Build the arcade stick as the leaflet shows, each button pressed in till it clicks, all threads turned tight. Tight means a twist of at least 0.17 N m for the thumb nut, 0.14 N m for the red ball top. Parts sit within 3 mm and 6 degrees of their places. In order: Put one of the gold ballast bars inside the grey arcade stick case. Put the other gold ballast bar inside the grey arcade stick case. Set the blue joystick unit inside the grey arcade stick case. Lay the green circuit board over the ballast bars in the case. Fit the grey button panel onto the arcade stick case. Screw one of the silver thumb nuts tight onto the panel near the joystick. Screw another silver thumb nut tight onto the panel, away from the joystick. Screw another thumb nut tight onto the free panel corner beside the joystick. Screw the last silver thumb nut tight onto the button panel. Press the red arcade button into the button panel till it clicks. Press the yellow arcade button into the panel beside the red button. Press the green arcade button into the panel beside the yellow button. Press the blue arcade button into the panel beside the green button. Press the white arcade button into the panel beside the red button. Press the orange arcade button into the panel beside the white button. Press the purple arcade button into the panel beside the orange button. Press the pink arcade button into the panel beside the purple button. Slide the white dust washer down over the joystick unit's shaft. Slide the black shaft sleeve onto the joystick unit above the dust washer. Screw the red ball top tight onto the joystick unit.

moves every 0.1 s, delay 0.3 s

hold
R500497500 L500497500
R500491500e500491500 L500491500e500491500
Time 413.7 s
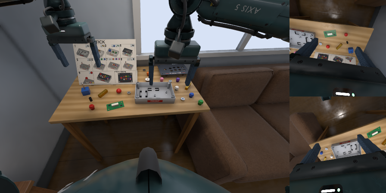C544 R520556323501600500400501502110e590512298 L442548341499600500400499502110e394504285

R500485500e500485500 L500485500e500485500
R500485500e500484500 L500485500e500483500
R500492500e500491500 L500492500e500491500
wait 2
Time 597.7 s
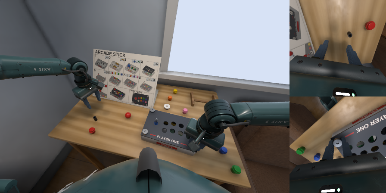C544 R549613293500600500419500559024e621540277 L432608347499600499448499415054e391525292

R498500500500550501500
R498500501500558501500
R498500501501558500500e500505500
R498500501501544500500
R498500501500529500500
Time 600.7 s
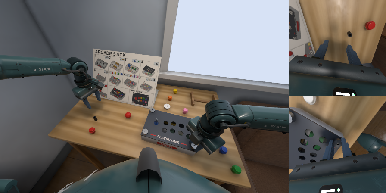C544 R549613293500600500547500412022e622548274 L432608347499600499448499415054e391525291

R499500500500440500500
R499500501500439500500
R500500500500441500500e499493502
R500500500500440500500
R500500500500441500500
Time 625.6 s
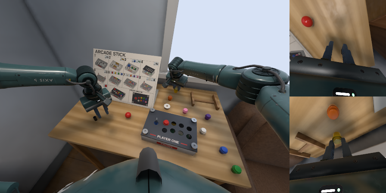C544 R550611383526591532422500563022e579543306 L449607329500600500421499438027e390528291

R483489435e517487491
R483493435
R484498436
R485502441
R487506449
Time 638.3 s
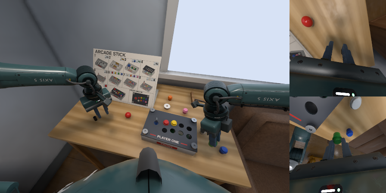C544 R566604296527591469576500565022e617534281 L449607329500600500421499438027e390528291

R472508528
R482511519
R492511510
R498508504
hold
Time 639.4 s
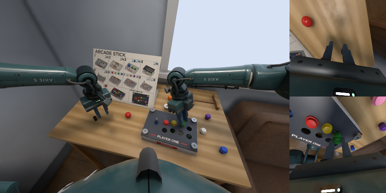C544 R544606317526591469576500565022e594535301 L449607329500600500421499438027e390528291

R500506500
R500506500
R500506500
R500506500
R500506500
R500506500
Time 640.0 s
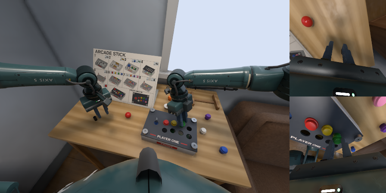C544 R544609317526591469576500565022e594536301 L449607329500600500421499438027e390528291

R500504500
hold
hold
R500500500500500500510
R500501500501500501505
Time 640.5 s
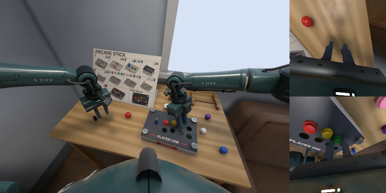C544 R544611317526591469576500565022e593538301 L449607329500600500421499438027e390528291

R500501500506500505500
R500501500511500509500
R499500501514500512500
R499501502515500513500
R499501502515500513500
R499501501514500511489
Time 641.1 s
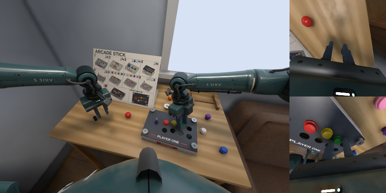C544 R544612317520595476576500565027e598537298 L449607329500600500421499438027e390528291

R499501501509500507500
hold
hold
R500502500
R500506500500500500493
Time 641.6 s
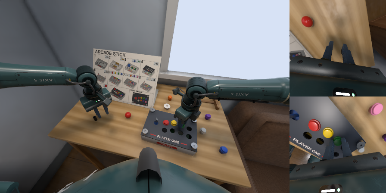C544 R543612318501600499576500565022e610538289 L449607329500600500421499438027e390528291

R500510500500500500504e500500501
R500514500
R500517500
R501518500
R501515500
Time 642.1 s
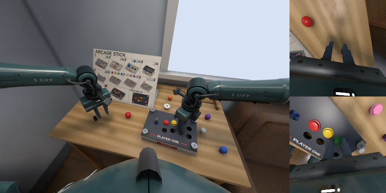C544 R543612318500600500576500565022e610538289 L449607329500600500421500438027e390528291

R501511500
R501506500
R500503500
R500500500
R500499501
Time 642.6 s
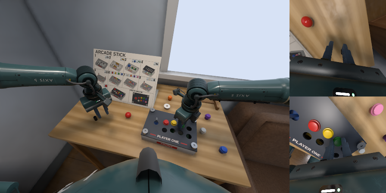C543 R543613318500600500576500565022e610538290 L449607329500600500421500438027e390528291

hold
hold
R500499500500500500510
R500499500500500500505
hold
hold
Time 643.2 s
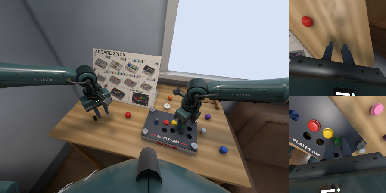C544 R543613318500600500576500565022e610537289 L449607329500600500421499438027e390528291

hold
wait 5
Re499494501
Re496483503
R499500501e493475505
Re491473505
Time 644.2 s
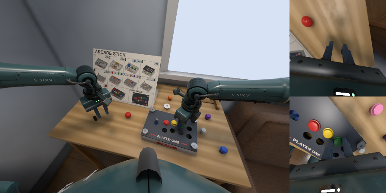C544 R543612318500600500576500565027e610537289 L449607329500600500421499438027e390528291

Re490471504
Re488472504
R499499500e488472503
Re491481502
R500500500
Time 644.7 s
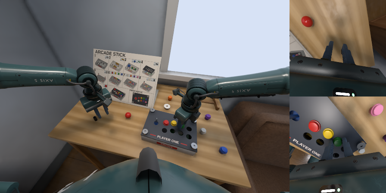C544 R543613318501600500576500565027e606526291 L449608329500600500421499438027e390528291

hold
hold
R501492500e507502496
R503485499e511503493
R509484495499500499500
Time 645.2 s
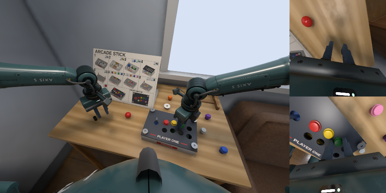C544 R543612318501600500576500565027e602518292 L449607329500600500421499438027e390528291

R516489490498501498500
R529493483497502497500e523503479
R541498476496503496513e533514470
R548504471495503496500e539523462
R549509470494503496500e535523460
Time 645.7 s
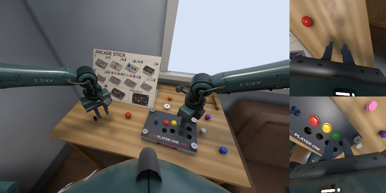C544 R547607316502600498577500564027e607519289 L449608329500600500421499438027e390528291

R550510470494501495500e530523458
R547509472495498496500e526521456
R542508475495497496500e521518460
R534507480496497497500e514513468
R522508487497497498500e506509482
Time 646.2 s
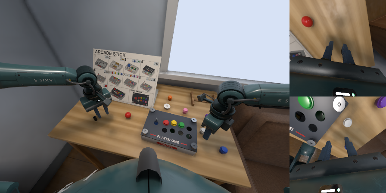C544 R567608304508599491579500561040e625528269 L449607329500600500421499438027e390528291

R511508493498498498500e504505491
R505506497
hold
hold
hold
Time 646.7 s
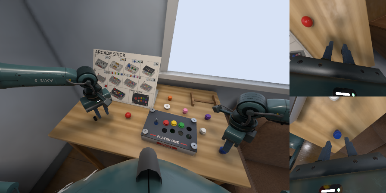C544 R584613294513598485576500565040e632535255 L449608329500600500421499438027e390528291

R498508501
R497516501500500501500
R498519501
R499515501500500500476
R500509500500500500500
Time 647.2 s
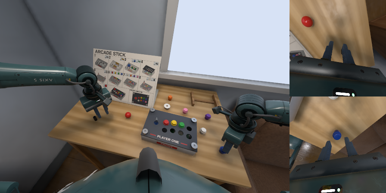C544 R585615293514598484576500565040e631535255 L449607329500600500421499438027e390528291

R500504500
hold
hold
hold
R500500500500500500493
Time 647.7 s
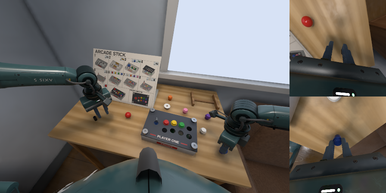C544 R584621293513598484576500565022e631536258 L449607329500600500421499438027e390528291

R500500500500500500504
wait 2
R500495500
R499488501
R492481505
R483477511
R469473519
R458471525e478482544
R452475529e470481550
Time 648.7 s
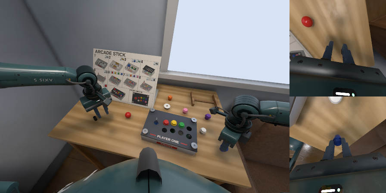C544 R582615295513598484576500565021e631535258 L449607329500600500421499438027e390528291

R451481531e465485549
R455492528e463494544
R462501524e469499534
R475509516e477503523
R487512508
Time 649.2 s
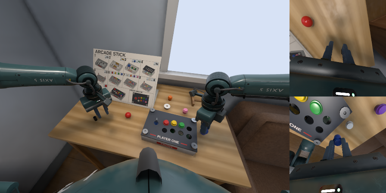C544 R560603308514598484576500565021e618528280 L449607329500600500421499438027e390528291

hold
R499503500
hold
hold
hold
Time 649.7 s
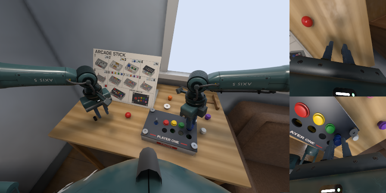C544 R551607314514598484576500565021e608529290 L449607329500600500421499438027e390528291

R501501500
hold
R501503500
R500505500
R500506500
R500505500
R500505500
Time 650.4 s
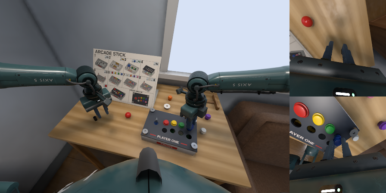C544 R551608314514598484576500565021e608529290 L449607329500600500421499438027e390528291

R500506500
R500506500
R500505500
R500503500
hold
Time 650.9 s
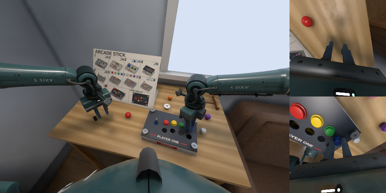C544 R551611314513598484576500565021e608531291 L449607329500600500421499438027e390528291

hold
hold
R500500500500500500510
R500500500501500501506
R500500500504500504500
R500500500508500507500
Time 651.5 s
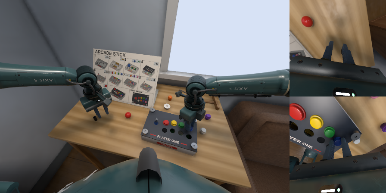C544 R551612314513598484576500565021e607531291 L449607329500600500421499438027e390528291

R500500500511500508500
R500500500511500508488
R500501500507500506500
hold
hold
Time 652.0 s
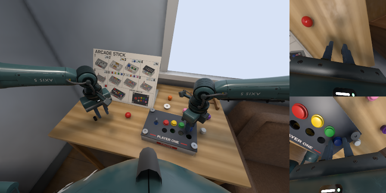C544 R551612314504600496576500565023e613532286 L449607329500600500421499438027e390528291

R500503500500500500493
R500506500500500500504
R500510500
R500514500
R501518499
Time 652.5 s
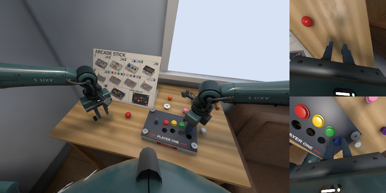C544 R551612314500600500576500565021e616532283 L449607329500600500421499438027e390528291

R501518499
R501515499
R501511499
R501506499
R501502499
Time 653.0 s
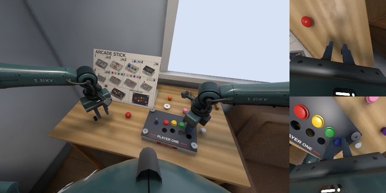C543 R551613314500600501576500565022e616533284 L449608329500600500421500438027e390528291

R500499499
hold
hold
hold
hold
R500499499499500500510
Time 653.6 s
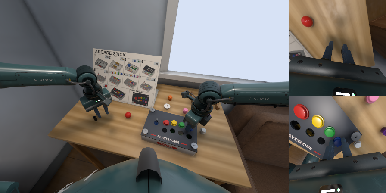C544 R551613314500600500576500565022e616533283 L449607329500600499421499438027e390528291

R500499499499500500505
hold
hold
hold
hold
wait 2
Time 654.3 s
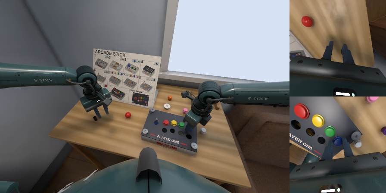C544 R551613314500600500576500565027e616533283 L449607329500600500421499438027e390528291

R500492500
R502484500
R507483501e506490492
R516488502500500500513e510492487
R529496503
R539504504
R539512504
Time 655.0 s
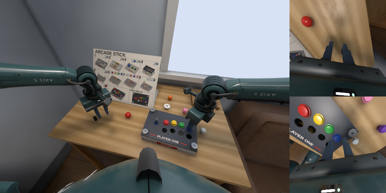C544 R553607314500600500576500565027e617531281 L449607329500600500421499438027e390528291

R532516503
R519516502
R509513501
R502508500
hold
